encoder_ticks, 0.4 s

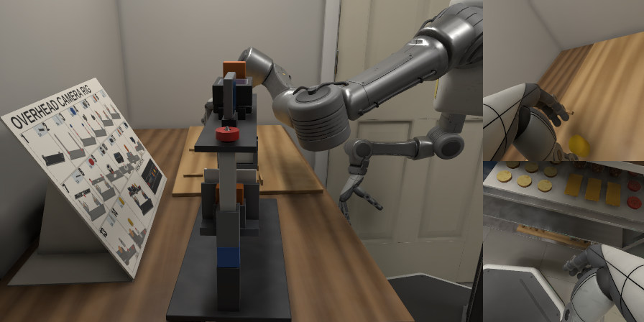R joints 2 14 -33 98 -155 87 -162, 300 -20 556, -62 1 -78, 73 36 -58, 104, tips 9 -10 133, 25 112 135, 7 113 135, -11 113 131. L joints 34 61 -37 117 39 -76 55, 645 330 880, 1 0 -100, -100 -2 -1, 52, tips 13 -17 134, 26 -85 135, 6 -84 135, -11 -44 71. Torso joints 668. Base. Camera 7 1220 1177, 51 -79 -33, -84 -54 0
2071,2203,1669,3160,285,3036,206,104,9,-10,133,25,112,135,7,113,135,-11,113,131,2434,2741,1626,3383,2496,1188,2672,52,13,-17,134,26,-85,135,6,-84,135,-11,-44,71,668,0,0,2048

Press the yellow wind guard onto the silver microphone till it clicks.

2071,2203,1669,3160,285,3036,206,104,9,-10,133,25,112,135,7,113,135,-11,113,131,2406,2721,1608,3359,2459,1217,2668,36,15,-25,134,26,-76,135,6,-76,135,-11,-44,71,668,0,0,2048
